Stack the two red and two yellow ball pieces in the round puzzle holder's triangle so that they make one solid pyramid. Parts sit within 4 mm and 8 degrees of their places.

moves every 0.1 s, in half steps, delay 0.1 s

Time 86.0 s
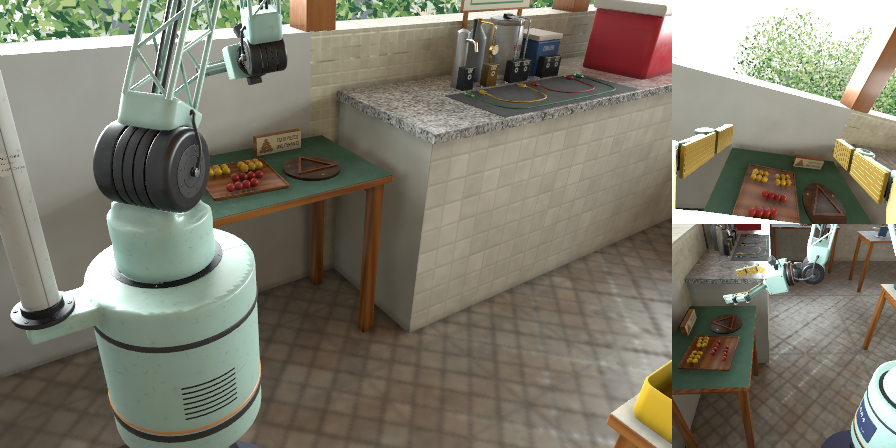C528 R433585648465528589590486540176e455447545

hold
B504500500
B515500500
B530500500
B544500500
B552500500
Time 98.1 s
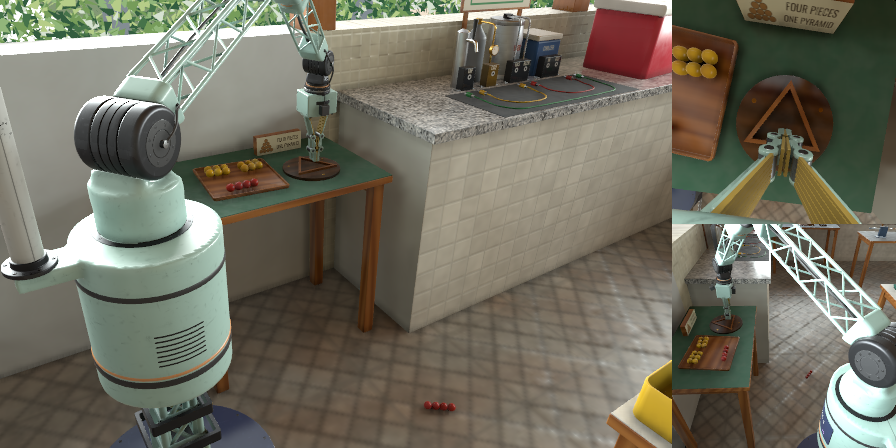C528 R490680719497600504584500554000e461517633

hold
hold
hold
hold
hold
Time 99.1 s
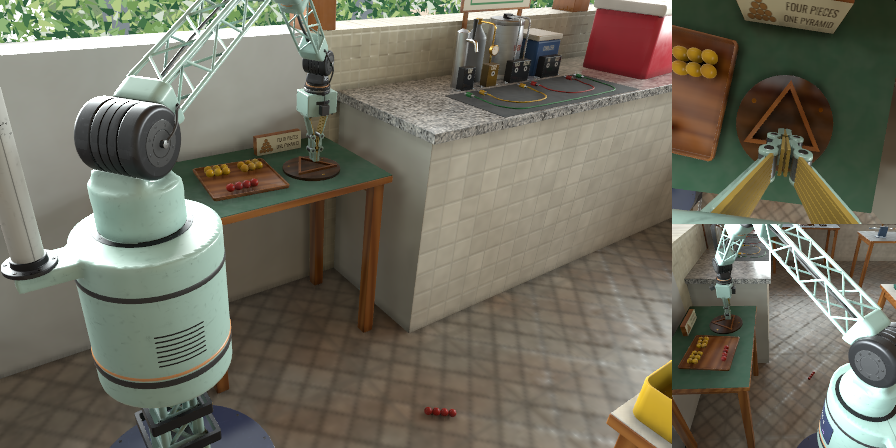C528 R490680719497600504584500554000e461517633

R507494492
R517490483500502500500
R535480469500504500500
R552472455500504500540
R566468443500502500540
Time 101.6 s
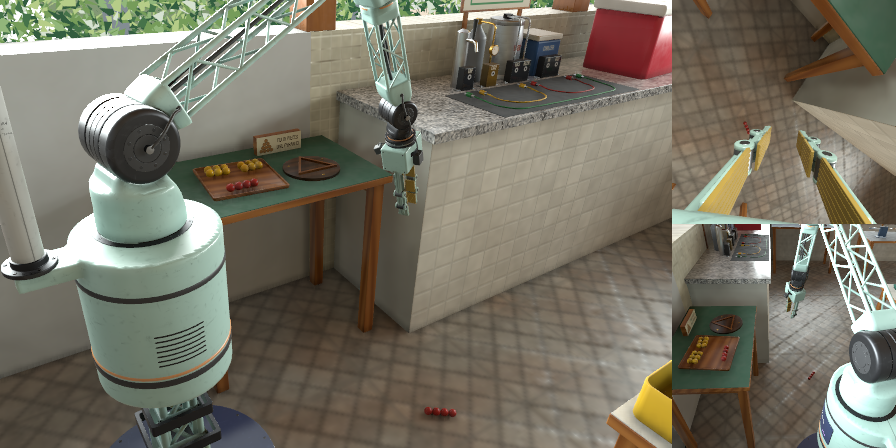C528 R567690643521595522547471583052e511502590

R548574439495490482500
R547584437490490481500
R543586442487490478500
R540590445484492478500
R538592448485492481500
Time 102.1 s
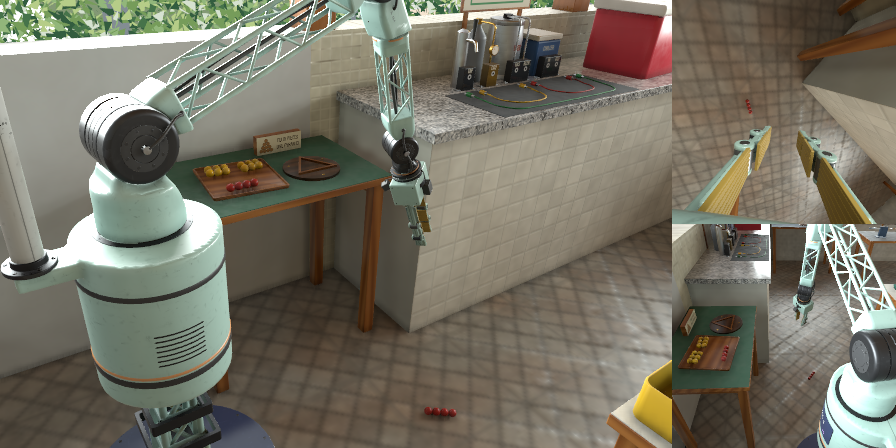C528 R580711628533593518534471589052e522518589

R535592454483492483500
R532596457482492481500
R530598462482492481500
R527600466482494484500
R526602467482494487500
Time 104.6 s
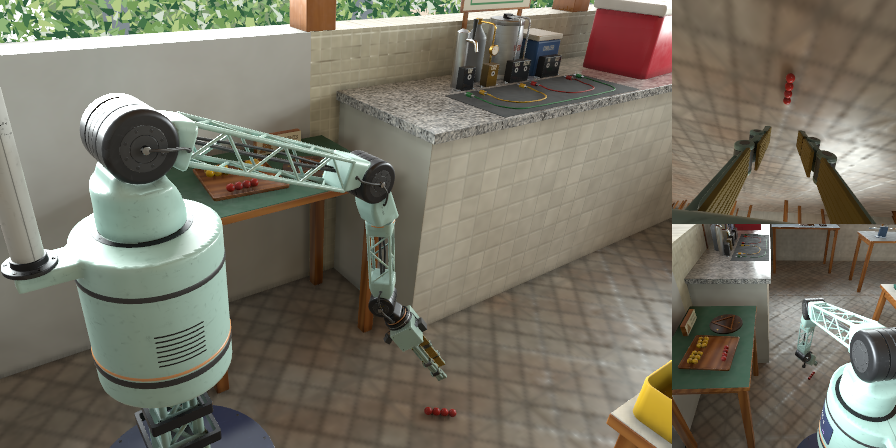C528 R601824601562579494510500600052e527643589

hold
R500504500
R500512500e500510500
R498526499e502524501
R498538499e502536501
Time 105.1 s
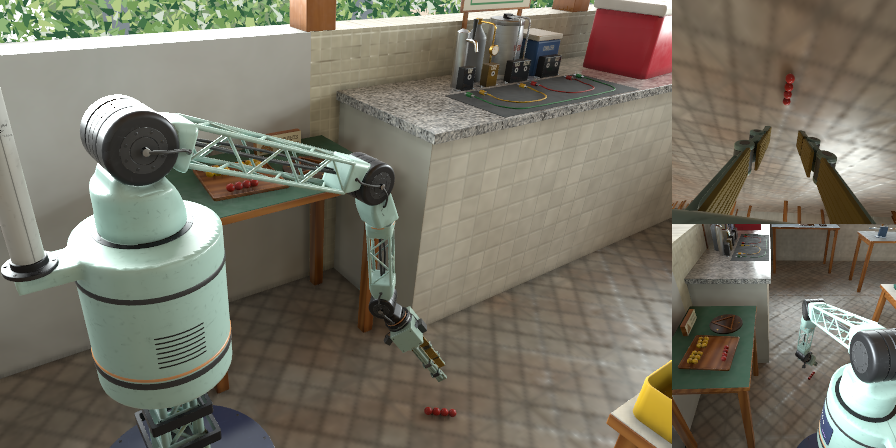C528 R601826601561579494509500600052e527644589

R500548500e498548499
R502556501e495558496
R500552500e497552497
R500544503e498546499
R500538503e500538500
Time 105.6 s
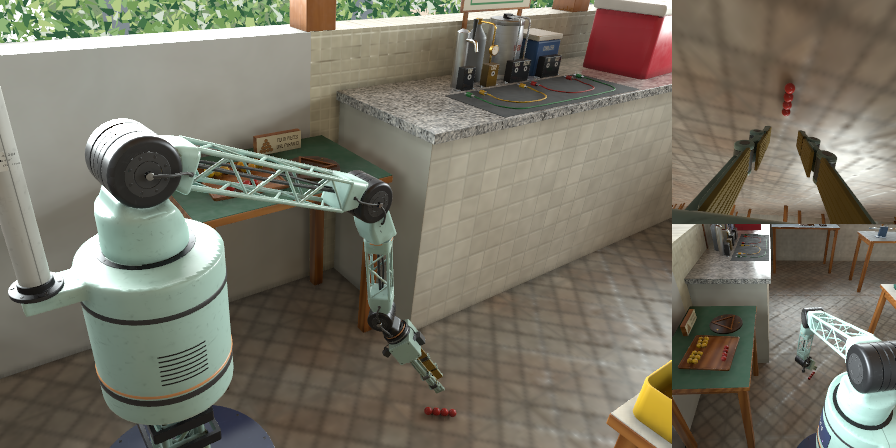C528 R601840601561579494510500600052e527657589

R500540500e501538498
R500538500e503536500
R500542500e503540500
R500544500e501542498
R500546500e501544498
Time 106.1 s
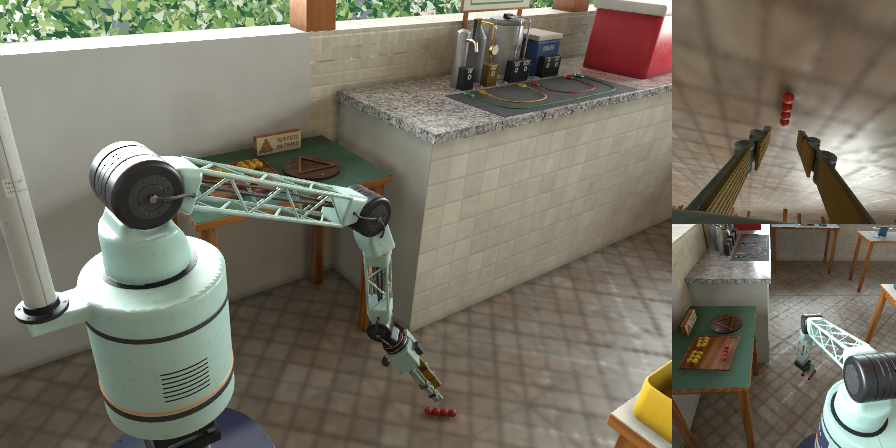C528 R601851601561579494509500600052e527668589

R500538500e503538500
R500528500e506526502
R502512501
hold
R500500500
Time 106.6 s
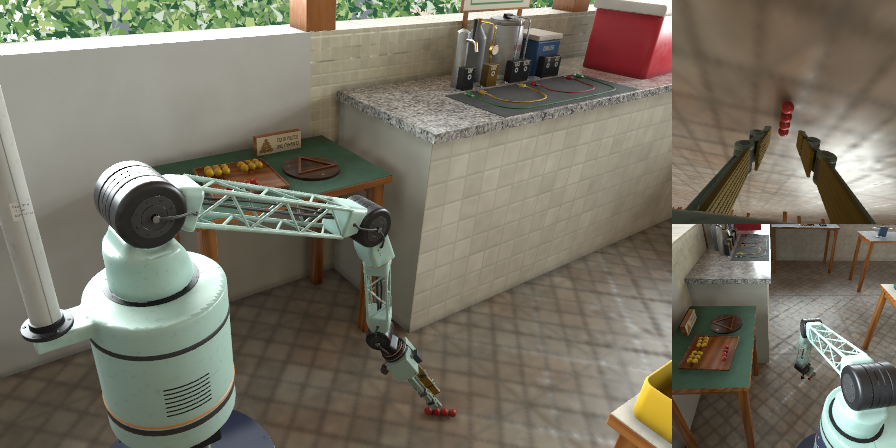C528 R601858602562579494509500600052e528677589

hold
hold
R503510500
R506520500
R510534498
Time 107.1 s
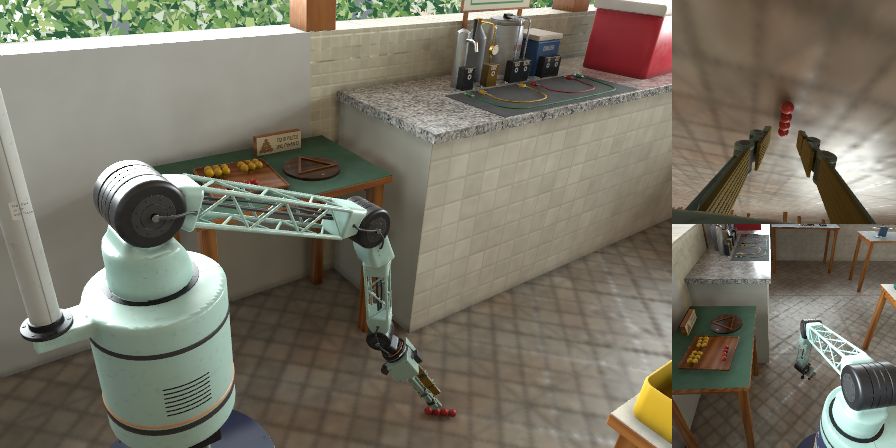C528 R601860601561579494510500600052e527678589

R514542499500500500500
R515548498
R514546499
R511538499
R510526501501498498460
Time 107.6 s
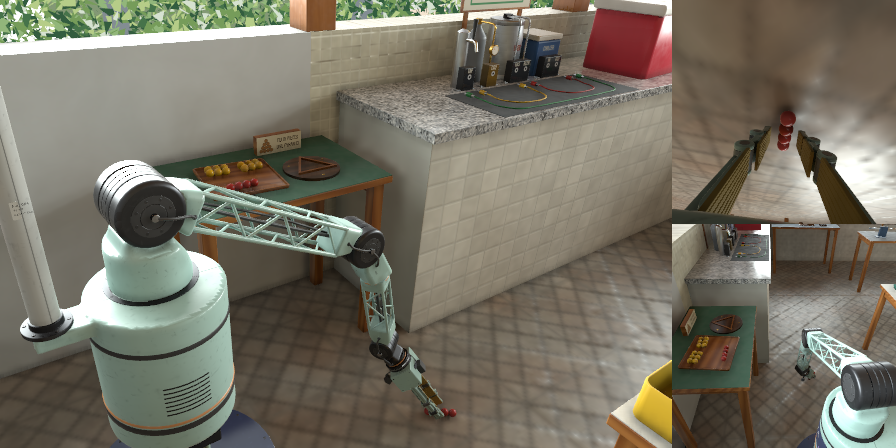C528 R605871601561579493510501599052e524691584

R507514501501498498460
R504506501503498500460
hold
hold
R500500500500500500460
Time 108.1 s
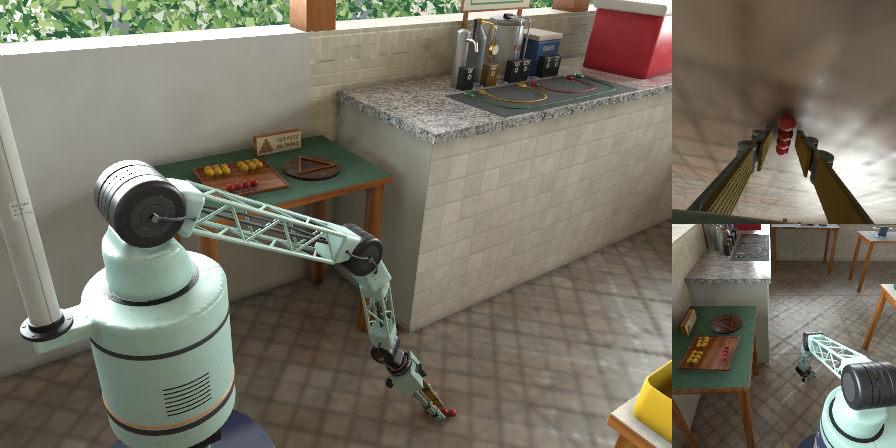C528 R606874601561579494509500600039e523696581

R500500500500500500468
hold
hold
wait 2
R497490500
R497474500499500502500
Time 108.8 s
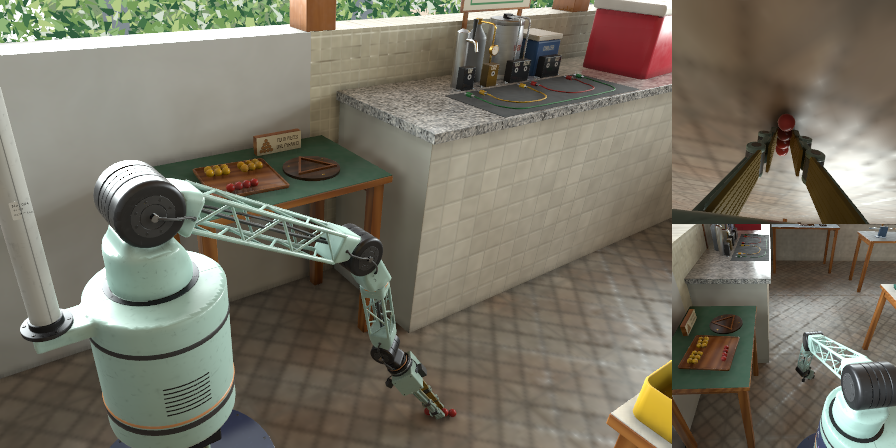C528 R606874601561579494509500600026e523696581

R496450502496500505500
R496428502493502508500
R495406503492502509500
R492396503492502509500
R490390505491502508500
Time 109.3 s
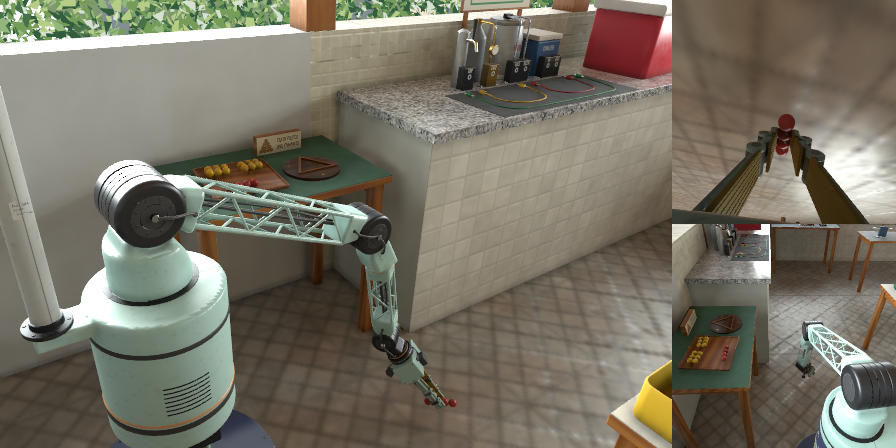C528 R604859602559580494508501600026e529677587

R490392505492502506500
R489390506492502506500
R488390508
R485392508
R484394510493502502500
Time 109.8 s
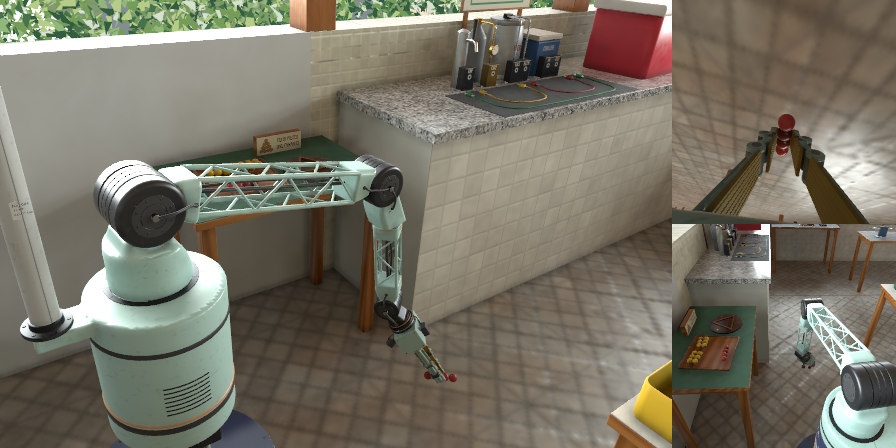C528 R601830604556582492507505600026e534645595

R485394511
R485392514
R481392515497500500500
R478392516496500499500
R478394516496500499500
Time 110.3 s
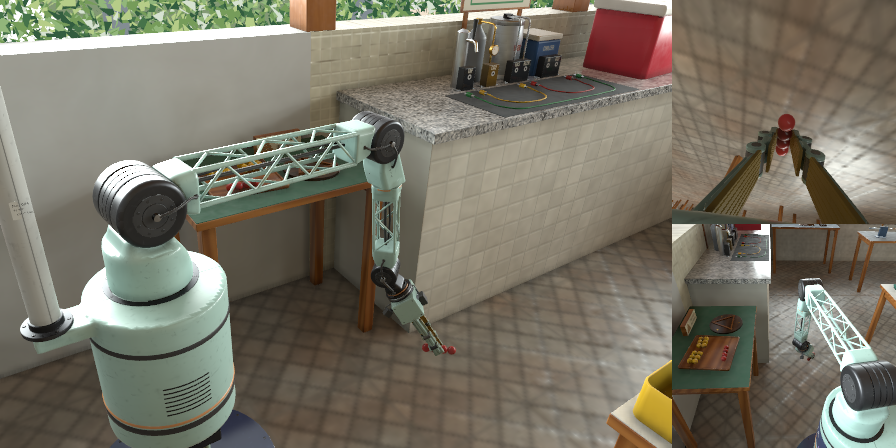C528 R596801607556582491506507600026e532616600

R480396517496500499500
R477396520
R477398520497500497500
R476396521497498497500
R473396525497498497500
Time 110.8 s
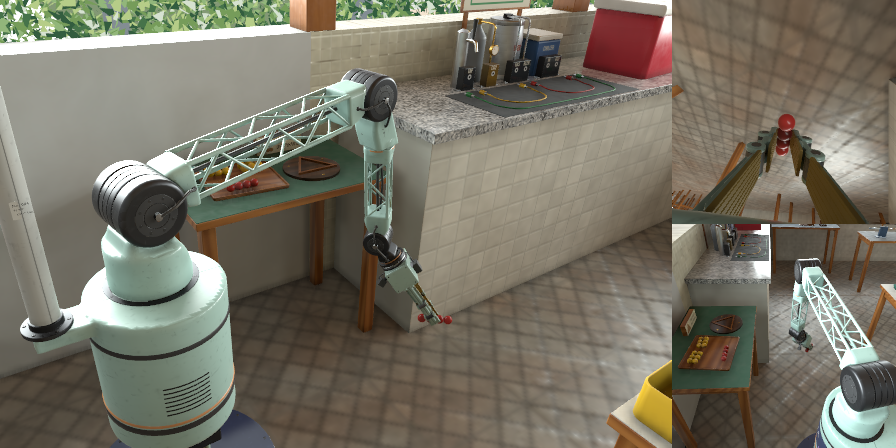C528 R590773612558581492504507600026e525589604

R472396526497498497500
R472398526497496497500
R471400528497496497500
R469400529498496496500
R468400531498496496500
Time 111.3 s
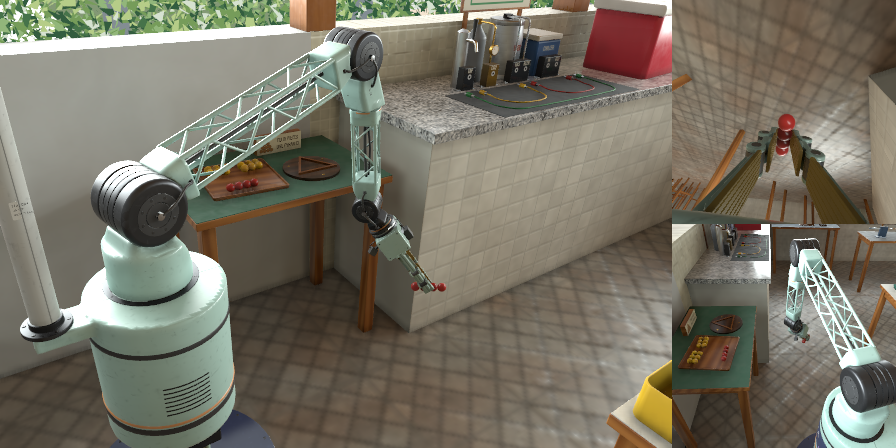C528 R583746619561579494500508600026e514564605

R465402534497494497500
R464404535497494497500
R463404537497492497500
R462404538497492497500
R460406540496492499500
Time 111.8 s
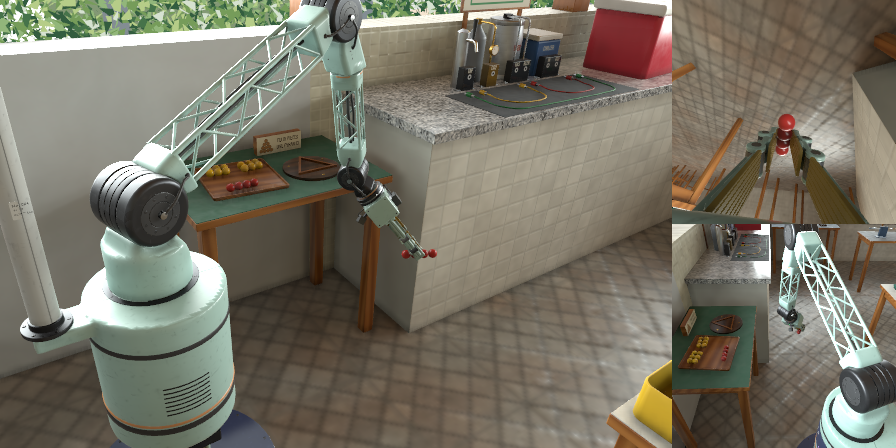C528 R573720628564577498494509599026e499541605

R460408542496490499500
R456410544497490500500
R455412546498490499500
R452414549498488499500
R453418551497488500500
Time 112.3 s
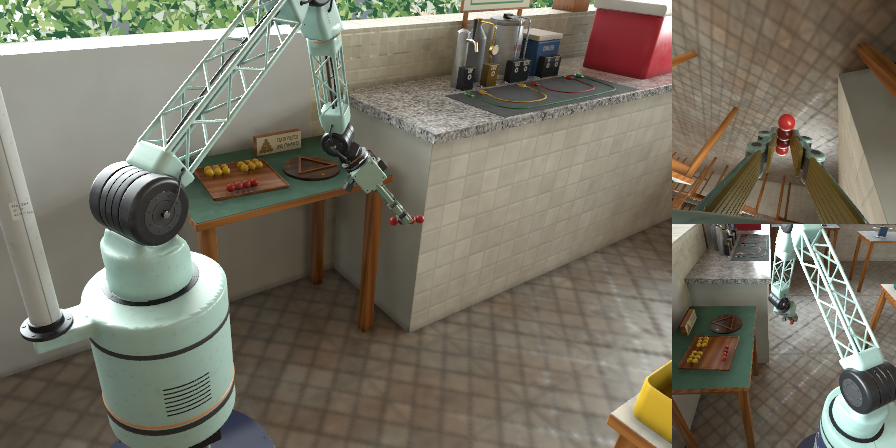C528 R562695639565576502484511598026e483521601

R450418552497488500500
R447422555497486500500
R444426558499486502500
R443432562499486502500
R442436564499486502500
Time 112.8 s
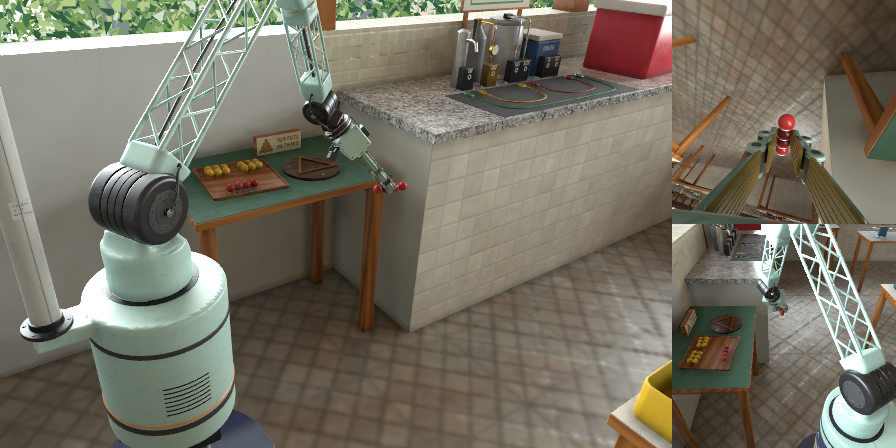C528 R548674653564576508472513595026e466506596

R439440567499486502500
R435448568500486503500
R433456571500486503500
R430464574499486502500
R429474579500488500500
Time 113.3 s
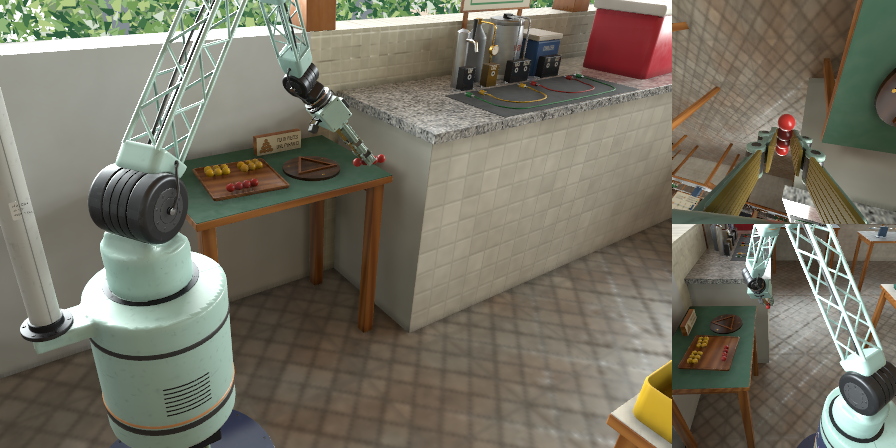C528 R531659670562577515461514591026e452498594

R429482579502490501500
R427496577502492501500
R427508577502492501500
R429524579501492498500
R430534574501494498500
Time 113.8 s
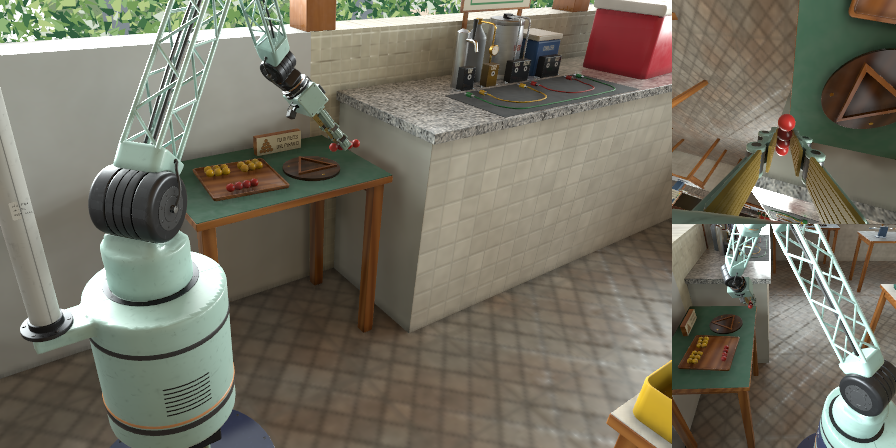C528 R511656691560578519453515587026e439500601

R434546570501494498500
R437554567500494500500
R442562561500494500500
R448562553500494500500
R462554541500494500500
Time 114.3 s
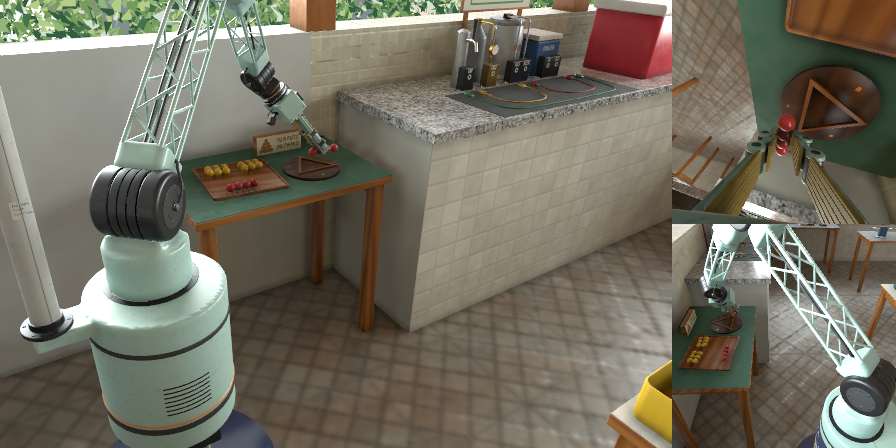C528 R493669709560578519450517585026e430514617

R474542527502494501500
R486524517502494501500
R493512508
hold
hold
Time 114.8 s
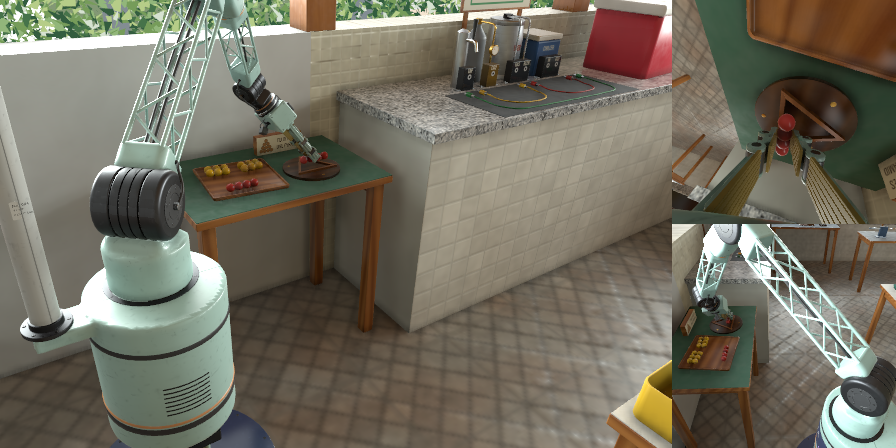C528 R486678717559578521447518583026e426522624

hold
R502506501499500502500
R502512501
R501520498499500502500
R501524498500500503500
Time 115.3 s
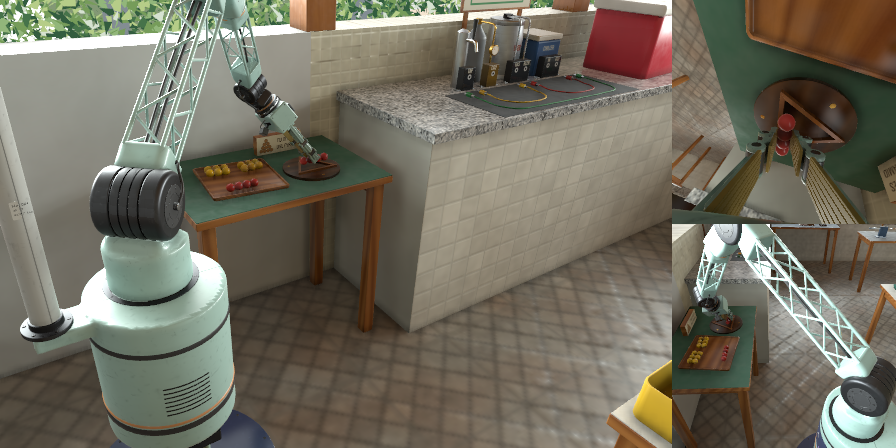C528 R486680717558578521447517583026e427522624

R500522500
R500518500
hold
R501506498
hold
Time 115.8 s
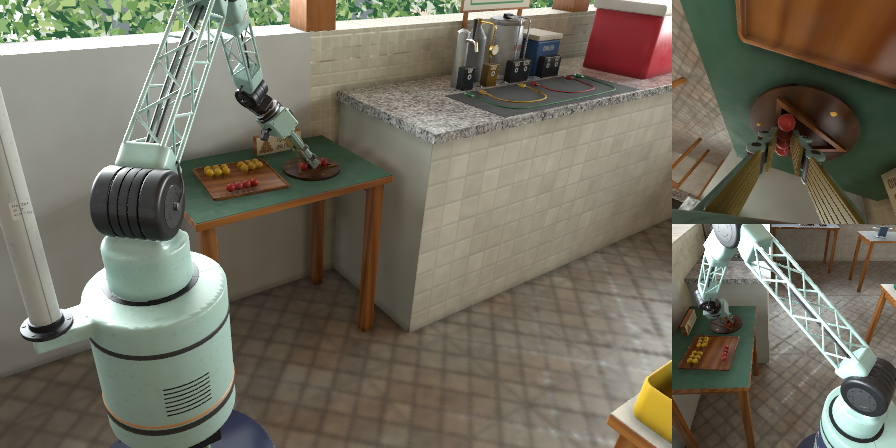C528 R486685716558579521447517583026e427525626

hold
R502504501500500500515
hold
hold
hold
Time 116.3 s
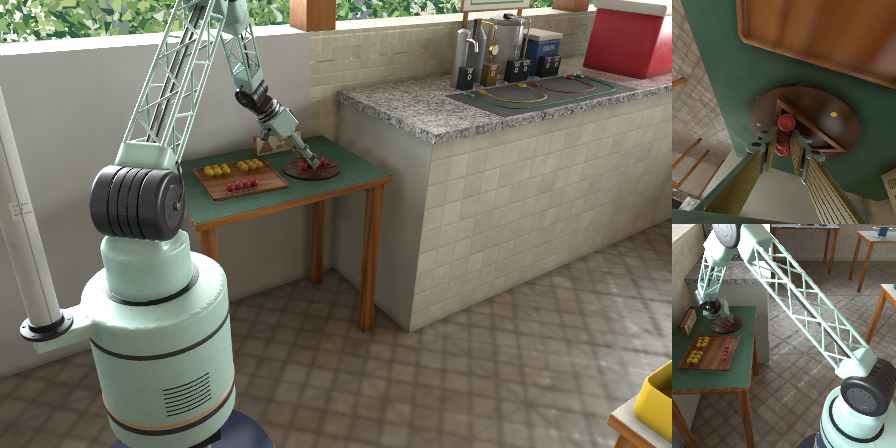C528 R486685717558579521447517583028e427525626

R501502498
hold
hold
hold
R494492498500498500500
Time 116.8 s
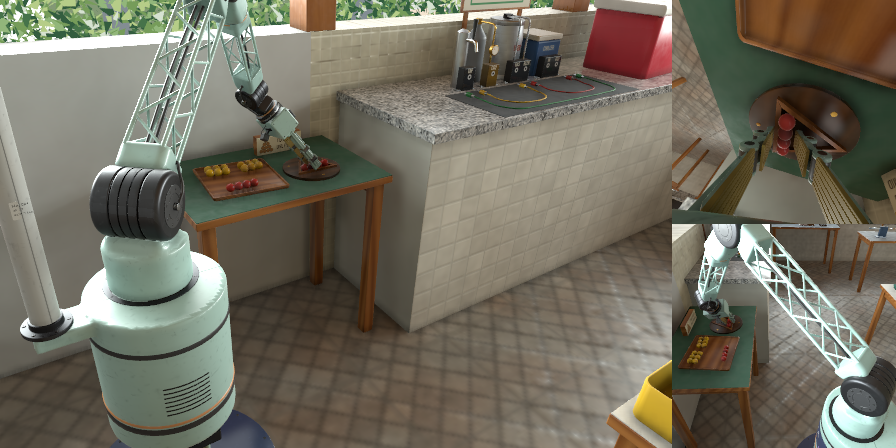C528 R486685717558579521447517583041e428525626

R487480494501496498500
R469464489504488498500
R449458485506480500500
R433458479506472500500
R425468480504466501500
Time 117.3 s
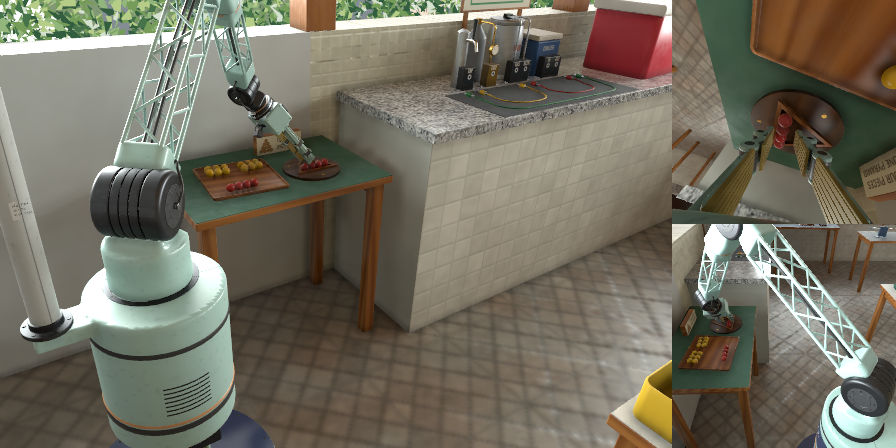C528 R478677714555577530438514577041e424518621

R425476477503464503500
R425482477503464503540
R426488478502464504540
R428490479500464503540
R433494479500464503540
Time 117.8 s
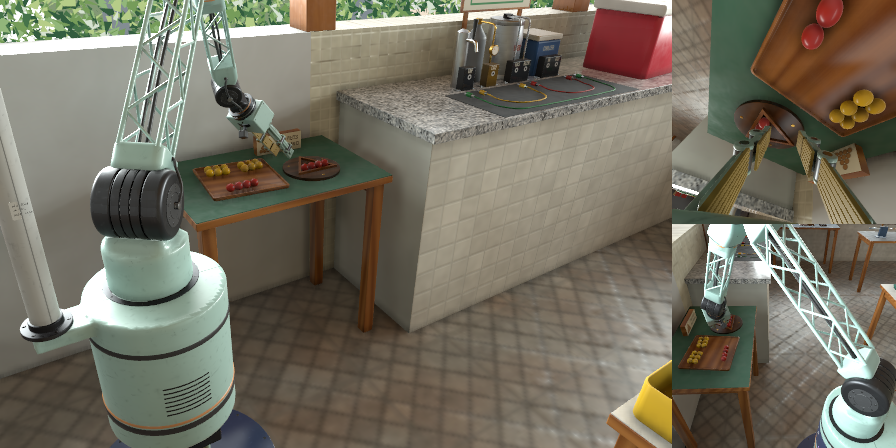C528 R458671708542576550416512553060e418504610

R435494480500464506529
R438496483500466506500
R437496485500466506500
R437500485500466506500
R439502484499464507500
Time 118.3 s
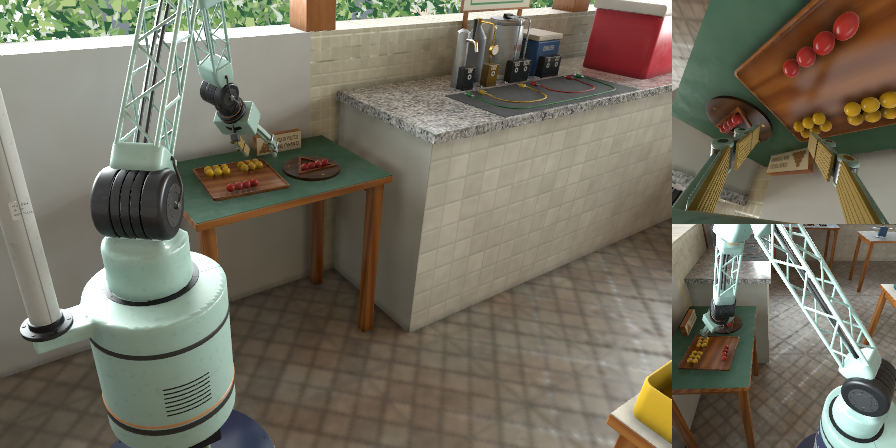C528 R440670702523576561403511524096e417498603

R437502487499464507500
R437502485499464507500
R434504488501462508500
R435508486502462510500
R434512488502460510500
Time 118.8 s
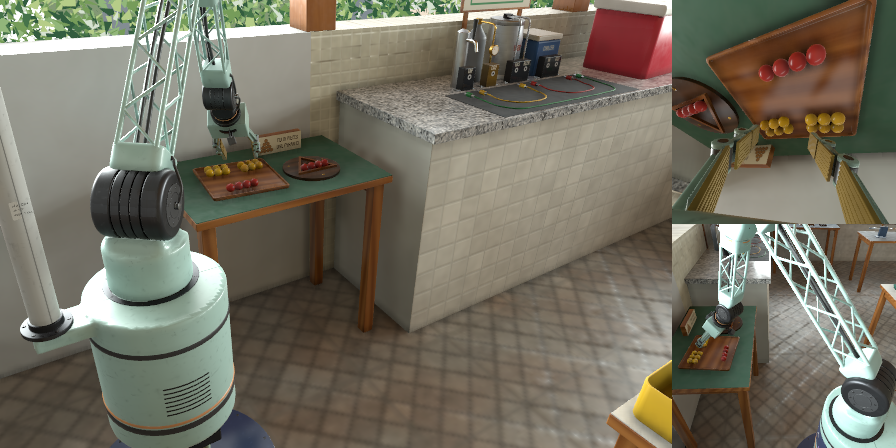C528 R423671698501576564401507492096e418496601

R434514490502460510500
R443516493501464511500
R454520495499472510500
R469520499501480508500
R483516504500488506500
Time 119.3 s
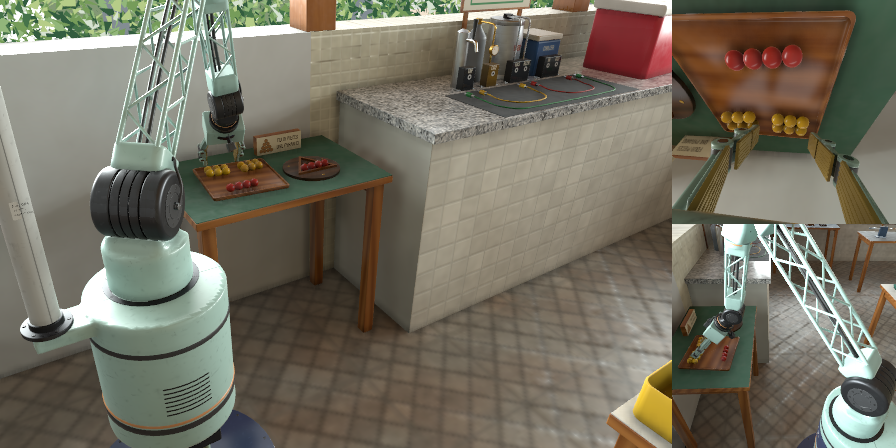C528 R408675695478576562406502465096e422499604

R495510506
R499502504500496503500
R500502503
hold
hold
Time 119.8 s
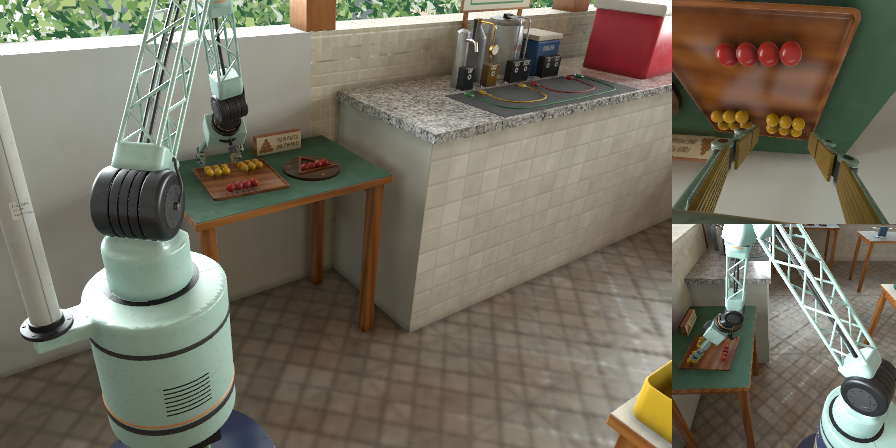C528 R407677696474575561408500461096e424502606

R502508504
R499518507
R497534513
R494540516
R495536514
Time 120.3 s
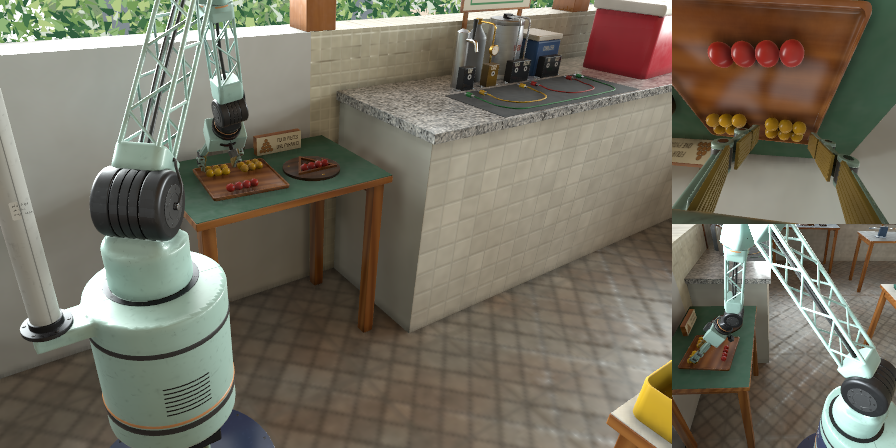C528 R406682698474575561408500460096e424505610

R496524510500500500460
R499512504500500500460
R499508502500500500460
R500502500500502500460
R500502500500500500490
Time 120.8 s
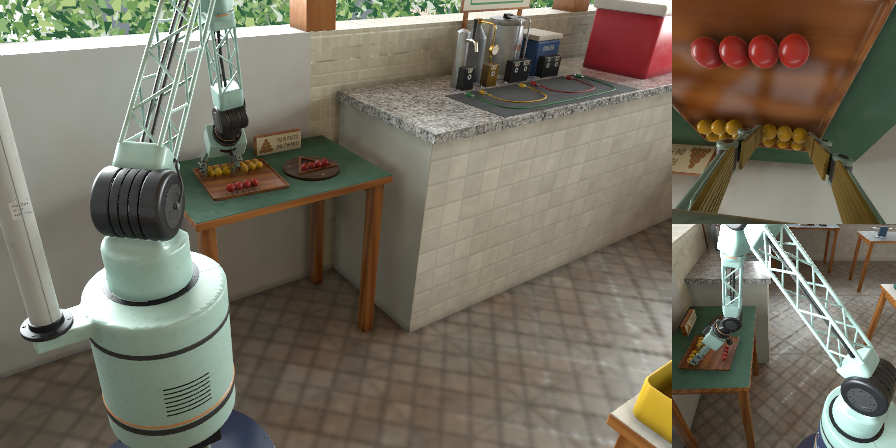C528 R406687699474575561408500460085e424510615

R500502500500500500490
R500502500500500500490
hold
hold
hold
hold
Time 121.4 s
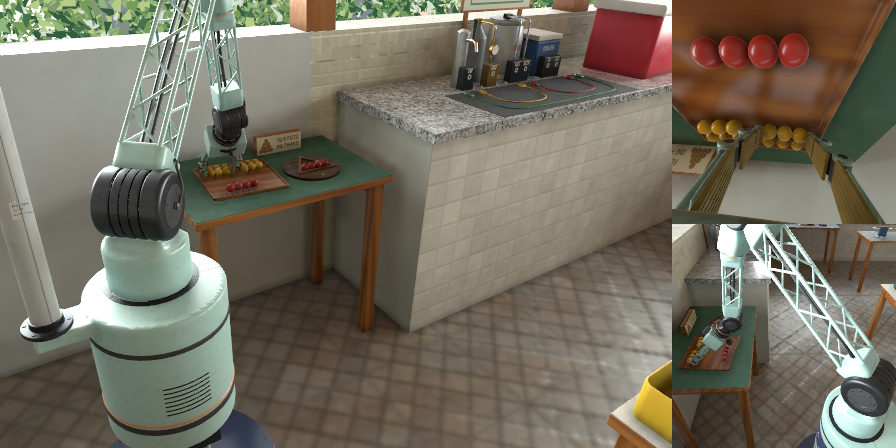C528 R406687699474575561408500461085e424510615

R500490500501500498500
R504476501501502496500
R519456506499504489500
R536442513496506483500
R558438519490508475500
R571444525485510468500
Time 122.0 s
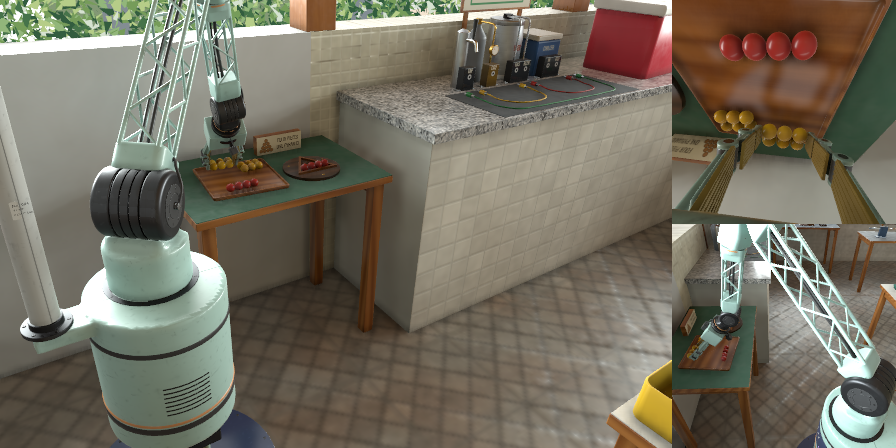C528 R410679701480577561408506462085e422503608

R567460524482510471500
R557472520484508476500
R553476522486506480500
R563476525485506481500
R582476531476504482500
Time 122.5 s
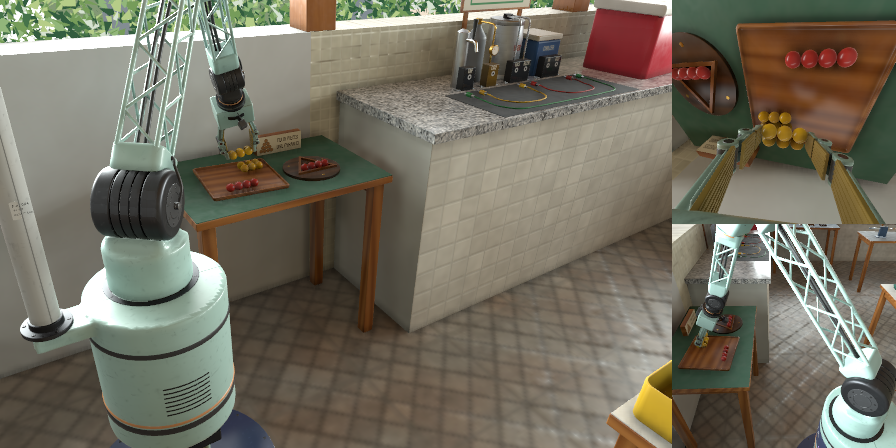C528 R425670706501586550408521466085e419496601

R598476537469502484500
R606478539464500487500
R609488536462498488500
R607496535465494491500
R607502535466494494500
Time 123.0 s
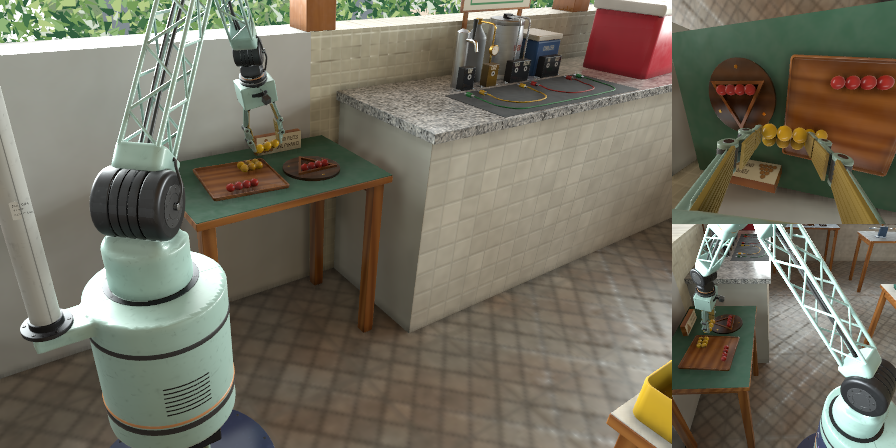C528 R449665714511597524411520459085e426504608

R607510532466492497500
R604516530467492498500
R597522526470494498500
R585528521474494496500
R566534512478496494500
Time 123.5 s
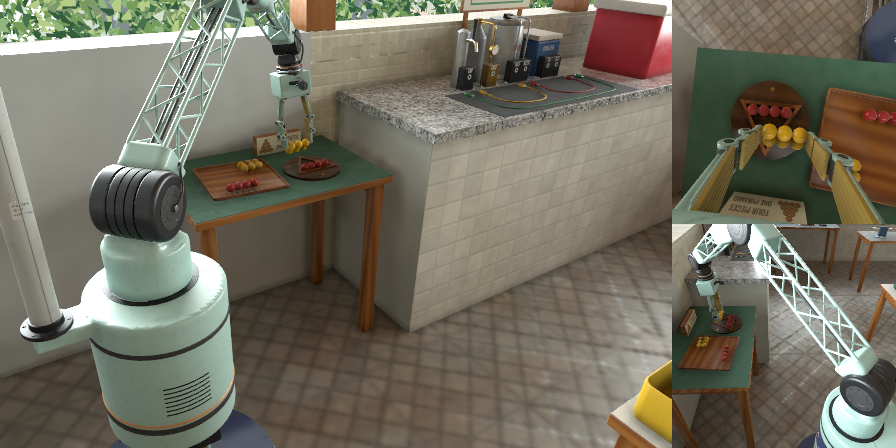C528 R476667723510599493415505448085e442529626

R546534505486498495500
R526526501491500495500
R511516499
hold
R501502498
